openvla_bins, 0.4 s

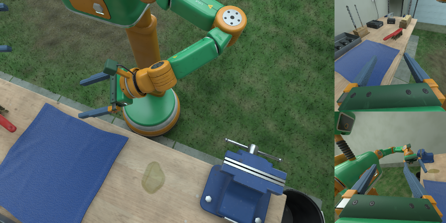R -367 -186 491, 100 -7 4, 7 100 2, 80. L -215 -34 575, -90 19 40, -7 -95 30, 80. Camera 1545, -6 -38 -92

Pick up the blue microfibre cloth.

128 128 128 128 128 128 255 138 172 158 123 152 88 255
